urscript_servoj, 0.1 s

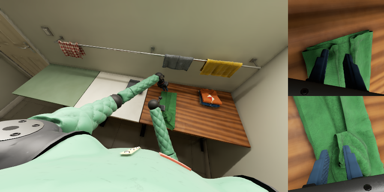R joints -2 -3 -30 107 -35 -98 22, 590 -44 80, 34 -40 -85, -8 -91 40, 25. L joints 41 11 -50 63 61 -68 12, 868 -53 56, 3 -49 -87, -33 -83 45, 27. Torso joints 926. Base. Camera 134 19 896, 57 14 -81, 24 -97 0
servoj([-0.0351, -0.0469, -0.5191, 1.8652, -0.6102, -1.7023, 0.3917]) # right
rq_move(196) # right
servoj([0.7143, 0.1953, -0.8770, 1.0982, 1.0581, -1.1935, 0.2029]) # left
rq_move(192) # left
set_torso([0.926])
set_base([0.000, 0.000, 0.0000])

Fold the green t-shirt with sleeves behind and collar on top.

servoj([-0.0294, -0.0242, -0.4955, 1.9058, -0.5096, -1.6794, 0.3087]) # right
rq_move(189) # right
servoj([0.7492, 0.1991, -0.9167, 1.0891, 1.0581, -1.2562, 0.1067]) # left
set_base([0.000, 0.000, -0.0001])
